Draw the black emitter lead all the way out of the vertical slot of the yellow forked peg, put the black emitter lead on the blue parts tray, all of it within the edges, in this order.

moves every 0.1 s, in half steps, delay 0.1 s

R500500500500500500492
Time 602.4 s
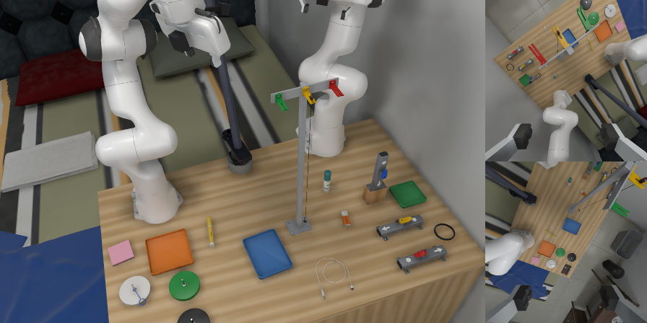C546 R471635463518598500570488430080e401656528 L542628491487599493405490530080e575650577

R513502498503504493500
R535506495509510484474
R567512488513516477500
R600518483518520469473
R616524482523522465500
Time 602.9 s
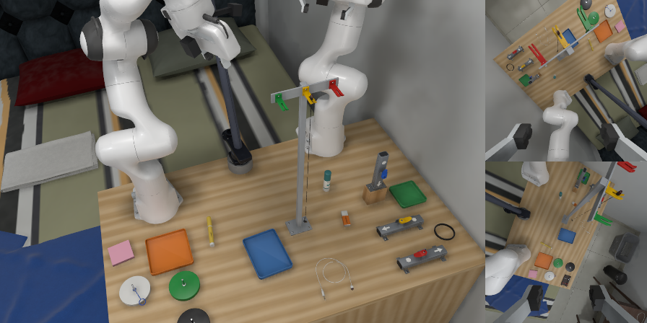C546 R482637461531595505561484423047e402656528 L542628491487599493405490530080e575650577

R620526481524522464484
R621530483525520466500
R621534486527520465500
R613540489527518465500
R604544493528518467500
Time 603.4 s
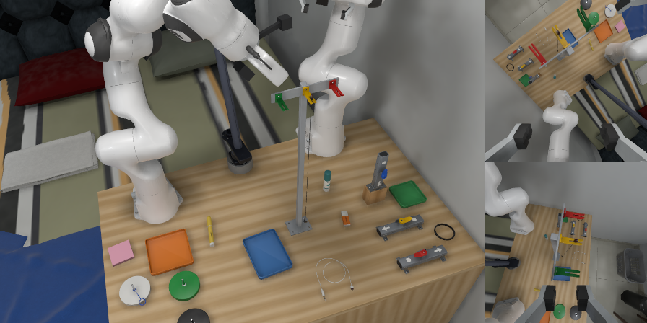C546 R518646457562576519539491408024e407655524 L542628491487599493405490530080e575650577

R578540498526514470500e508502504
R543528503519510478500
R518514502510506486500
hold
hold
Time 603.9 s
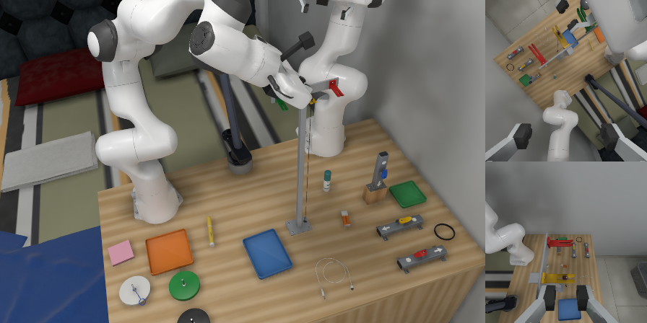C546 R529653457575562524530500405024e408655524 L542628491487599493405490530080e575650577

hold
R501502502
R512514507499500503500
R522526512497500507500
R523532509497500507500
R519530507497500507500
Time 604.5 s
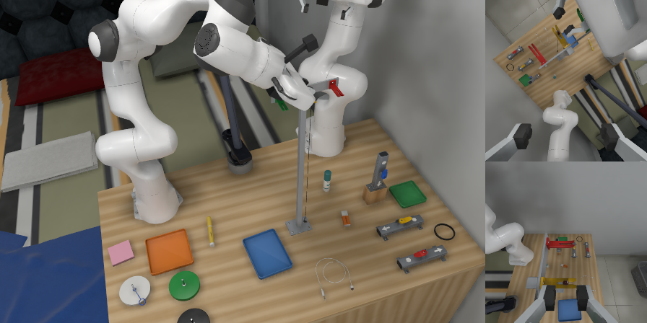C546 R532656458574564524530500405024e409655524 L542628491487599493405490530080e575650577

R512526504499500506500
R507516503499500503500
R503510501
hold
hold
